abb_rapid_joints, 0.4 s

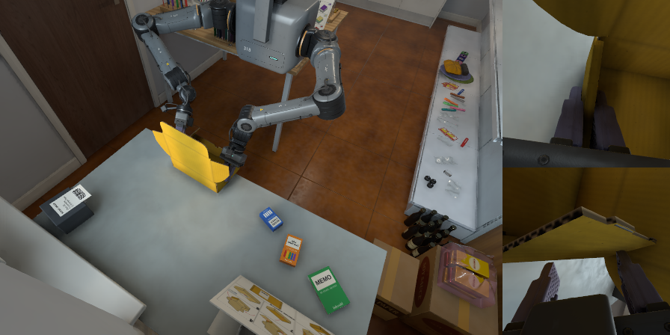R joints 82 49 -109 118 -20 -47 7, 557 -129 866, 74 25 -62, 51 39 77, 67. L joints 91 30 -115 102 -51 -37 -27, 572 123 816, 58 -3 -82, -5 -100 0, 13. Torso joints 346. Base. Camera 1094 488 1705, -55 -27 -79, -50 86 6
T_ROB_R: MoveAbsJ [82.1,49.1,-108.6,117.5,-20.1,-46.8,7.4], vmax, fine, tool0;
T_ROB_R: g_MoveTo 67.0;
T_ROB_L: MoveAbsJ [90.7,29.6,-114.6,102.3,-51.1,-36.8,-26.9], vmax, fine, tool0;
T_ROB_L: g_MoveTo 13.3;
Set_torso [345.8];
Set_base [0.0,0.0,0.0];

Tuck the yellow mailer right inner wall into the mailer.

T_ROB_R: MoveAbsJ [84.3,36.7,-104.1,112.9,-50.1,-51.7,17.8], vmax, fine, tool0;
T_ROB_L: MoveAbsJ [90.6,29.6,-114.6,102.3,-51.0,-36.7,-26.8], vmax, fine, tool0;
T_ROB_L: g_MoveTo 8.4;
